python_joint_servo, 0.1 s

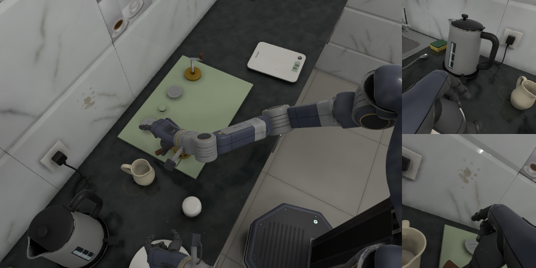R joints 5 48 -50 74 -21 -73 76, 685 -77 1019, 50 -2 -87, 77 -44 45, 69, tips 16 -9 123, 15 106 124, 6 44 74, -10 40 66, -21 39 59. L joints 54 29 -47 111 35 -73 51, 544 210 1050, 33 -63 -70, -89 -46 0, 26, tips 15 -19 124, 15 -75 125, 6 -44 74, -10 -40 66, -22 -39 60. Torso joints 637. Base. Camera 379 317 1881, 16 -46 -87, -96 -27 -3
right.servo_j([0.093, 0.837, -0.868, 1.294, -0.367, -1.282, 1.325])
right.gripper.move(0.069)
right.move_thumb(0.016, -0.009, 0.123)
right.move_index(0.015, 0.106, 0.124)
right.move_middle(0.006, 0.044, 0.074)
right.move_ring(-0.010, 0.040, 0.066)
right.move_little(-0.021, 0.039, 0.059)
left.servo_j([0.951, 0.506, -0.817, 1.931, 0.615, -1.276, 0.892])
left.gripper.move(0.026)
left.move_thumb(0.015, -0.019, 0.124)
left.move_index(0.015, -0.075, 0.125)
left.move_middle(0.006, -0.044, 0.074)
left.move_ring(-0.010, -0.040, 0.066)
left.move_little(-0.022, -0.039, 0.060)
torso.move(0.637)
base.move(0.000, 0.000, 0.000)

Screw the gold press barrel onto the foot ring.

right.servo_j([0.200, 0.857, -0.847, 1.247, -0.306, -1.151, 1.255])
right.gripper.move(0.067)
right.move_thumb(0.016, -0.008, 0.123)
right.move_index(0.015, 0.105, 0.124)
left.servo_j([0.950, 0.507, -0.817, 1.933, 0.616, -1.279, 0.894])
left.move_thumb(0.015, -0.018, 0.124)
left.move_index(0.015, -0.076, 0.125)
left.move_little(-0.021, -0.039, 0.060)
